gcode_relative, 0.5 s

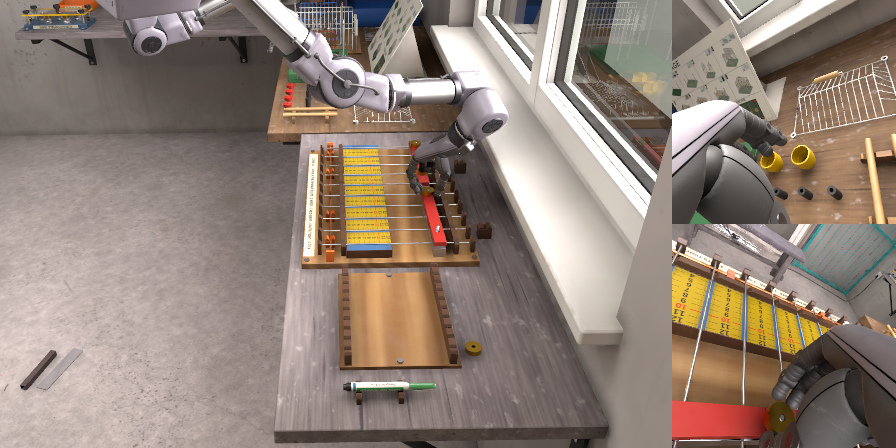R 469 -326 50, 0 1 -100, -53 85 1, 28, tips 15 25 124, 22 68 125, 5 68 125, -11 40 66, -27 38 59. L 487 386 190, 0 0 -100, -100 0 0, 96, tips 15 12 123, 26 -105 124, 5 -106 125, -16 -106 122, -40 -102 103. Base. Camera -327 -1295 743, 42 73 -53, 86 -51 -1

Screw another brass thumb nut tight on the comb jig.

T1 G91 G1 X0.6 Y0.8 Z0.1 A-0.2 B-0.4 C0.0 S27.8
